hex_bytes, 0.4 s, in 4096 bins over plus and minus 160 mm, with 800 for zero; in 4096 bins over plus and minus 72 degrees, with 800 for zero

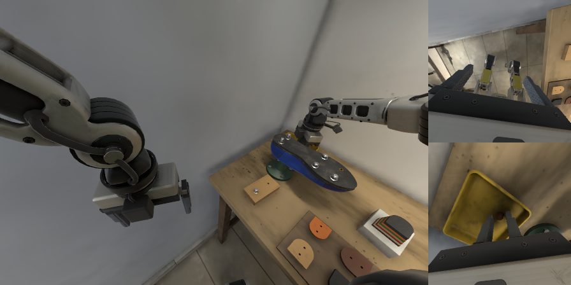R 373 462 462, 1 100 -1, -7 -1 -100, 27. L -115 309 128, 0 100 0, 98 0 21, 110. Base. Camera 492, 0 67 74, 100 0 0

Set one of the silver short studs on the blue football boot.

7FE7FF7BC800800800C1D800800800800800800000800800800
